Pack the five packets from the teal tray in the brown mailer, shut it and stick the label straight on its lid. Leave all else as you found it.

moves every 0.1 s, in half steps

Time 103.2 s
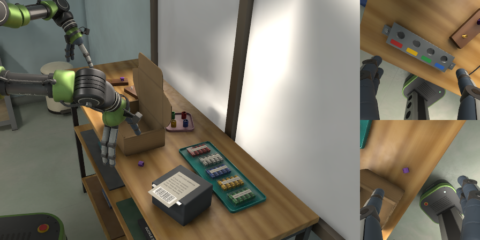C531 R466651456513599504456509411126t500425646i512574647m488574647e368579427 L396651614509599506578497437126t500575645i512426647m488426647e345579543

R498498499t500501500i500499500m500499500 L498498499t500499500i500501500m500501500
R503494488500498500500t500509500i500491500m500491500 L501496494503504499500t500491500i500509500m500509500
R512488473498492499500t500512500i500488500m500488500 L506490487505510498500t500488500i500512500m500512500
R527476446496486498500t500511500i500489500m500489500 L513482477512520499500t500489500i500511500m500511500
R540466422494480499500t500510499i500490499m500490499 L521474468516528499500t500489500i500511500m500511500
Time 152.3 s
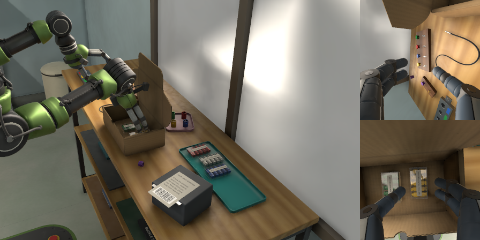C531 R471657500531594513547497412051t500465646i512534647m488534647e404612415 L435635556571559538448581472044t500532645i512470646m488470646e330609500

R521428415500500496500
R546450394502500496500
R567466383503500499500
R584480384
R595490389502498501500
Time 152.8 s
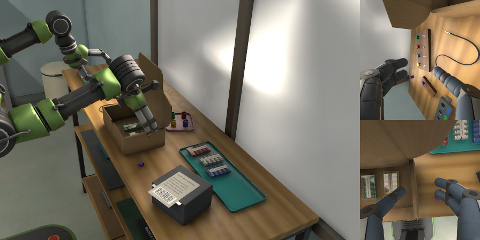C531 R483648479532594515547497412051t500465646i512534647m488534647e400612412 L435635556571559538448581472044t500532645i512470646m488470646e330609500

R607500400
R617508408
R625514419
R631516430497502501500
R636518439
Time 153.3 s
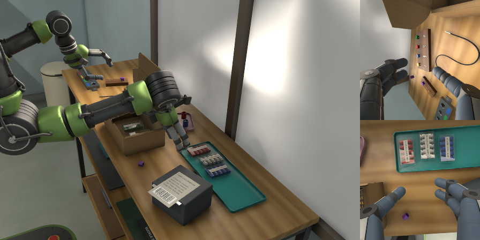C531 R507651462531594515548498412051t500465646i512534647m488534647e413612417 L435635556571559538448581472044t500532645i512470646m488470646e330609500

R638522449497504503500
R634528458
R626534465496504500500
R599540477
R568540487
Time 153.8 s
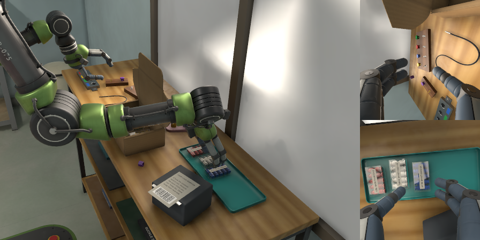C531 R532657455530594512546497411051t500465646i512534647m488534647e436607420 L435635556571559538448581472044t500532645i512470646m488470646e330609500

R536528494
R516514499
hold
R500500500500500500500
hold
hold
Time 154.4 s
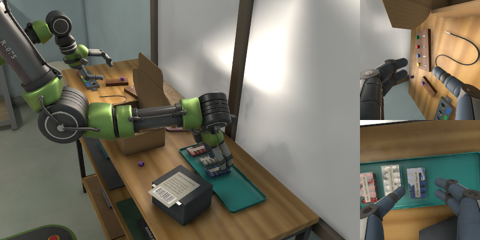C531 R535660455531594512546496411051t500465646i512534647m488534647e440605420 L435635556571559538448581472044t500532645i512470646m488470646e330609500

R502508501
R504520502
R507528503
R506530505
R505526504
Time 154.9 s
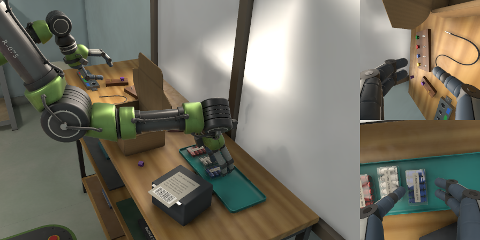C531 R536665455530594512546497411051t500465646i512534647m488534647e442604420 L435635556571559538448581472044t500532645i512470646m488470646e330609500

R500522500
R501514494
R503506488
R507502485
R507500485
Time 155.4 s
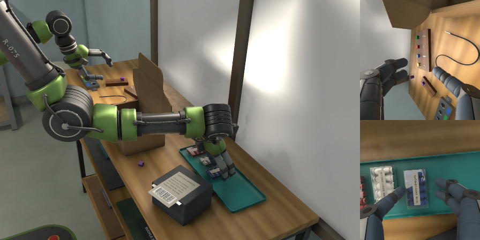C531 R537667454530594512546497411052t500465646i512534647m488534647e443604420 L435635556571559538448581472044t500532645i512470646m488470646e330609500

R502498495
R497496503
R495504506
R496512505
R497512501
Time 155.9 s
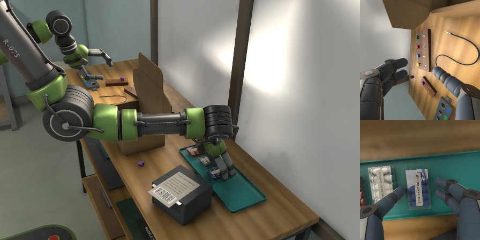C531 R537668454530594512546497411052t500465646i512534647m488534647e443604420 L435635556571559538448581472044t500532645i512470646m488470646e330609500

hold
hold
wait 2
Rt500505500i500495500m500495500
hold
Rt500505500i500495500m500495500
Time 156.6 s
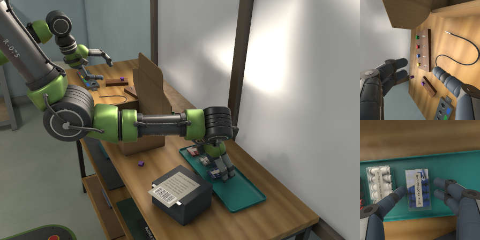C531 R537669454530594512546497411046t500468646i512531647m488531647e443604420 L435635556571559538448581472044t500532645i512470646m488470646e330609500

Rt500505500i500495500m500495500
Rt500504499i500497499m500497499
Rt500502500i500497500m500497500
Rt500503499i500498499m500497499
Rt500506499i500495499m500495499
R496488500t500507498
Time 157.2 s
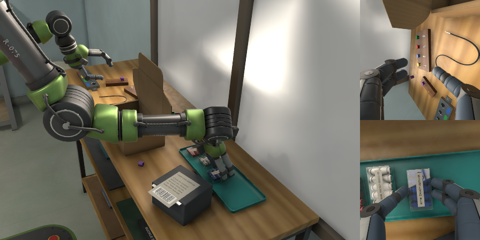C531 R537669454530594512546497411039t500472645i512528646m488527647e443604420 L435635556571559538448581472044t500532645i512470646m488470646e330609500

R493468501i500495499m500495499
R476448504
R447434511m500494499
R412434519498500499500
R385438525
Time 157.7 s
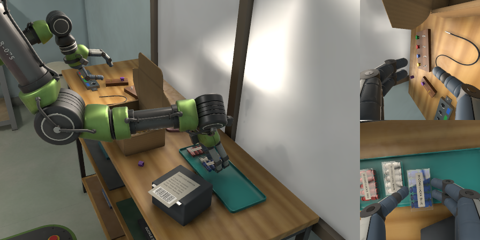C531 R531660455531594512546496411038t500473645i512528646m488527647e436607420 L435635556571559538448581472044t500532645i512470646m488470646e330609500

R369446528
R361452529
R360458533
R359462539
R363466550
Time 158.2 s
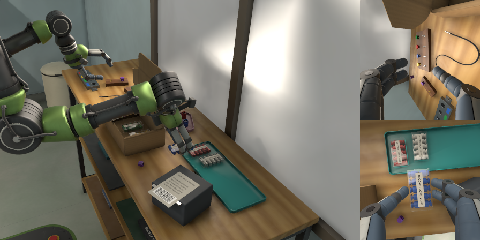C531 R504651462531594511546495411038t500473645i512528646m488527647e413612417 L435635556571559538448581472044t500532645i512470646m488470646e330609500

R369470561502498501500
R377476578
R388480592
R401486606
R411488618
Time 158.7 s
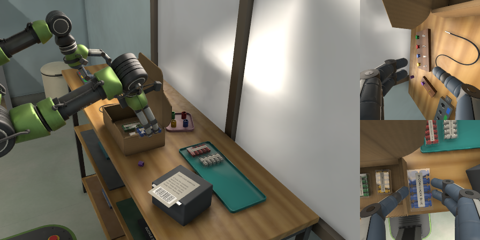C531 R480646478531594511546495411038t500473645i512528646m488527647e400612412 L435635556571559538448581472044t500532645i512470646m488470646e330609500

R421494625503498499500
R429494630
R436500631502498501500
R440504631
R449512613
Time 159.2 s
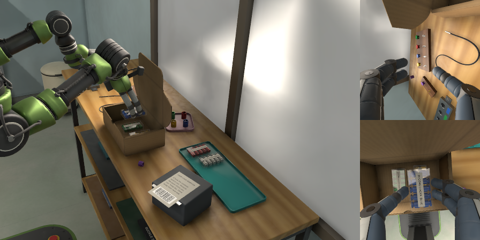C531 R467646503531594512547495412038t500473645i512528646m488527647e405612416 L435635556571559538448581472044t500532645i512470646m488470646e330609500

R461522586
R476522553
R486516526
hold
hold
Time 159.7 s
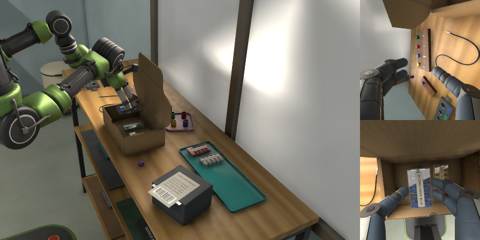C531 R461649515531594512547496412038t500473645i512528646m488527647e408612420 L435635556571559538448581472044t500532645i512470646m488470646e330609500

hold
hold
R505518502
R511540505
R515562507
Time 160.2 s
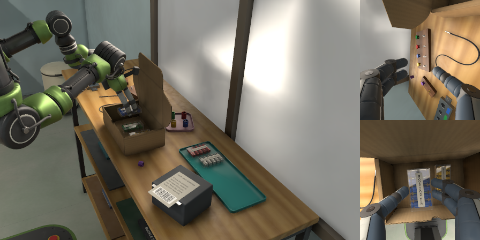C531 R462653515531594512547496412038t500473645i512528646m488527647e408612421 L435635556571559538448581472044t500532645i512470646m488470646e330609500

R516572507
R515566505
R512552503
R505532502
R500516500
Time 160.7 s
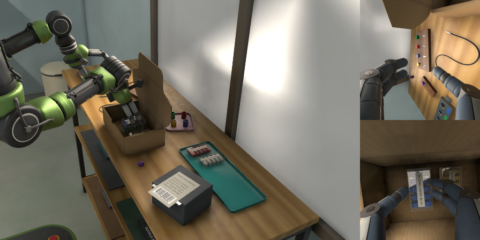C531 R465664517531594512547496412038t500473645i512528646m488527647e409612422 L435635556571559538448581472044t500532645i512470646m488470646e330609500

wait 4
Rt500503499i500497499m500497499
Rt500501500i500499500m500499500
Rt500499500i500502500m500502500
Rt500497500i500503500m500503500
Rt500496500i500504500m500504500
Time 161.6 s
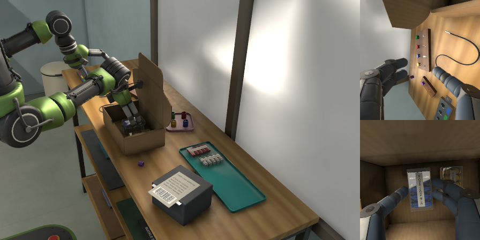C531 R465665517531594512547496412041t500471645i512529647m488529647e409612422 L435635556571559538448581472044t500532645i512470646m488470646e330609500

Rt500495500i500505500m500505500
Rt500496500
hold
Rt500498500
hold
R496488498
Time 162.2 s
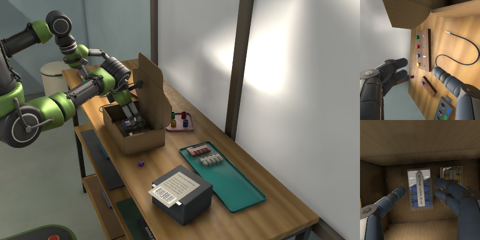C531 R465665517531594512547496412051t500465645i512534646m488534647e409612422 L435635556571559538448581472044t500532645i512470646m488470646e330609500

R495470496
R494446484
R498426466
R509422438501500498500
R524432408500500496500
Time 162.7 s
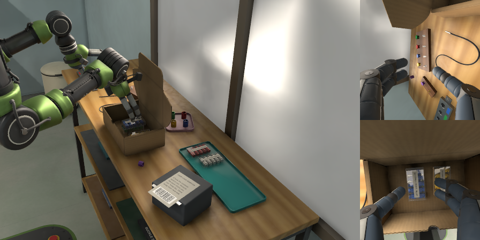C531 R465655513531594513547496412052t500465645i512534646m488534647e407612419 L435635556571559538448581472044t500532645i512470646m488470646e330609500

R539450386501500494500
R551464374
R561476372
R570484376
R579492380500500500500
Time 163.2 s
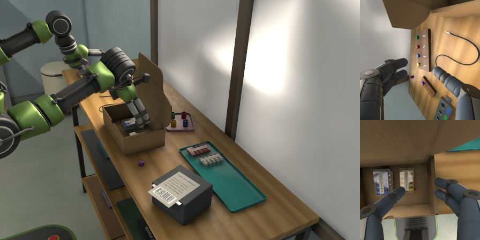C531 R475647489533593514547496412052t500465645i512534646m488534647e400612412 L435635556571559538448581472044t500532645i512470646m488470646e330609500

R587498386
R596504392501498503500
R603510400
R613516411501498503500
R621522428501498503500
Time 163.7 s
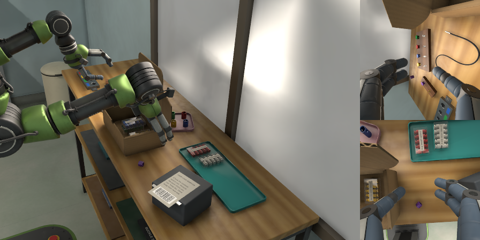C531 R495648468532594515548498412052t500465645i512534646m488534647e406612415 L435635556571559538448581472044t500532645i512470646m488470646e330609500

R627524453
R634524482497500501500
R630526509496502500500
R623530530496504500500
R602536538
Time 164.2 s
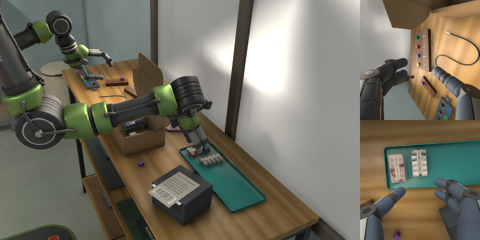C531 R521654465530594514548498412052t500465645i512534646m488534647e429609421 L435635556571559538448581472044t500532645i512470646m488470646e330609500

R573538533
R543532522498502499500
R520520509
hold
hold
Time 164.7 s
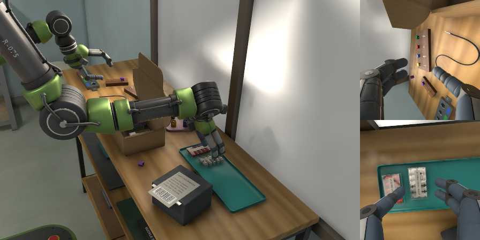C531 R530660469530595512547497412052t500465645i512534646m488534647e439605424 L435635556571559538448581472044t500532645i512470646m488470646e330609500

hold
hold
hold
R502510501
R504522502
R507530503
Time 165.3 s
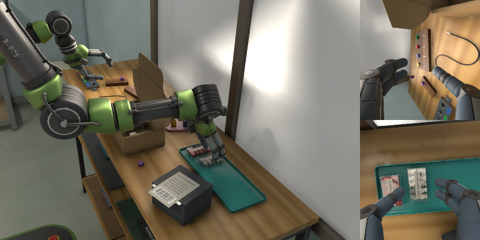C531 R531662469530595512547497412052t500465645i512534646m488534647e439605424 L435635556571559538448581472044t500532645i512470646m488470646e330609500

R507532503
R505528502
R503522499
R503514493
R507506485
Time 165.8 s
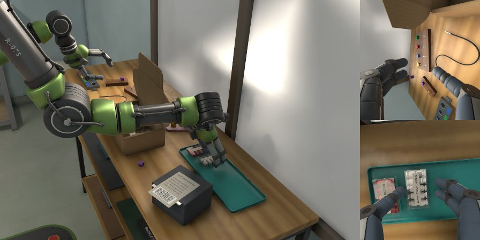C531 R533667469530595512547497412052t500465645i512534646m488534647e441604424 L435635556571559538448581472044t500532645i512470646m488470646e330609500

R504502491
R498500499
R496506505
R496510505
R497510501
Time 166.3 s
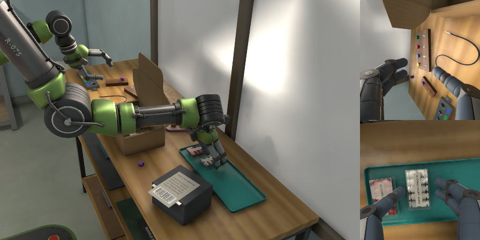C531 R533669469530595512547497412052t500465645i512534646m488534647e441604424 L435635556571559538448581472044t500532645i512470646m488470646e330609500

hold
R498500499
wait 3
Rt500504500i500496500m500496500
Ri500495500m500495500
Rt500504500m500495500
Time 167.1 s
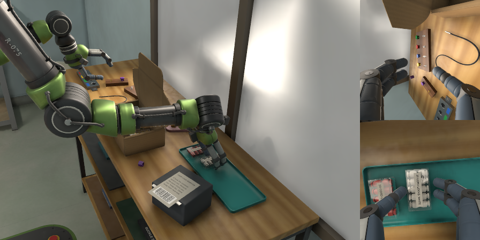C531 R533669469530595512547497412046t500468645i512531647m488531647e441604424 L435635556571559538448581472044t500532645i512470646m488470646e330609500

Rt500504500i500495500m500495500
Rt500504500i500496500m500496500
Rt500502500i500498500
Rt500505499i500496499m500496499
Rt500506499i500495499m500495499
R498496499t500507499m500494499
R496480498i500495499
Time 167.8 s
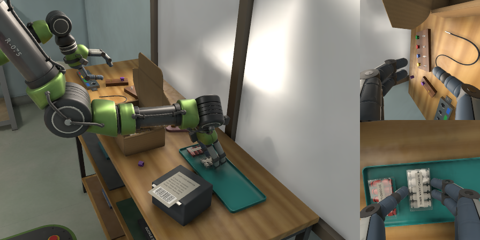C531 R533669469530595512547497412038t500472645i512527646m488527647e441604424 L435635556571559538448581472044t500532645i512470646m488470646e330609500

R491462496
R470446489
R446438480
R417440471
R393446464502498501500
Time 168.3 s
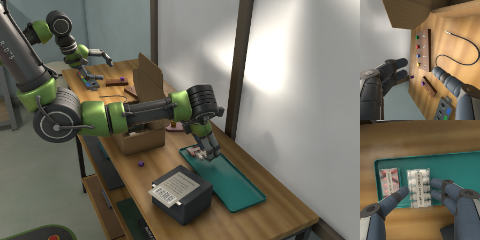C531 R526660466530594513547497412038t500472645i512527646m488527647e433607422 L435635556571559538448581472044t500532645i512470646m488470646e330609500

R378452469
R371456479
R369458497500500500500
R369462517
R372464539
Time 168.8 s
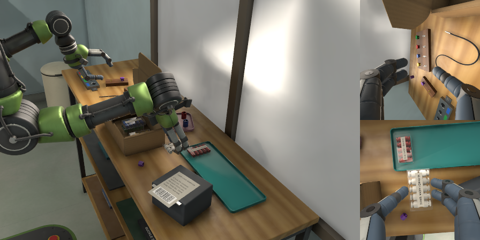C531 R501651463531594513548497412038t500472645i512527646m488527647e411612417 L435635556571559538448581472044t500532645i512470646m488470646e330609500

R379468557498502499500
R392474578
R403480592501500498500
R416484607
R426488614
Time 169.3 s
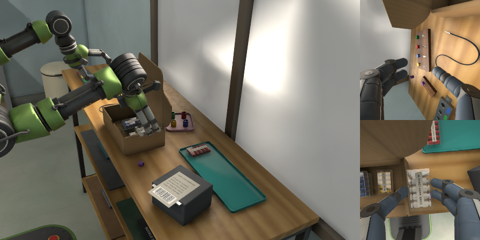C531 R480646479532594512547496412038t500472645i512527646m488527647e400612412 L435635556571559538448581472044t500532645i512470646m488470646e330609500

R436496616501500503500
R444506608
R458516586
R470524561
R483520532
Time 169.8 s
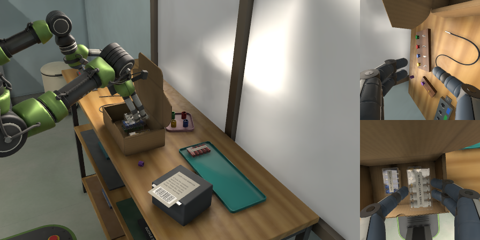C531 R470648498531594512547496412038t500472645i512527646m488527647e404612414 L435635556571559538448581472044t500532645i512470646m488470646e330609500

hold
hold
R497500501
hold
hold
R504518502
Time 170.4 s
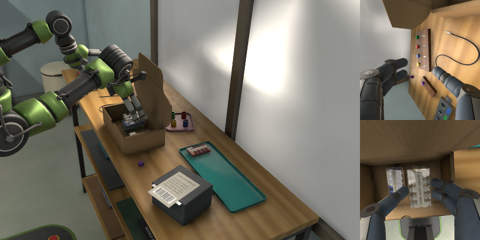C531 R469649500530594512547496412038t500472645i512527646m488527647e404612415 L435635556571559538448581472044t500532645i512470646m488470646e330609500

R509540504
R515562507
R518572508
R515566507
R509552504
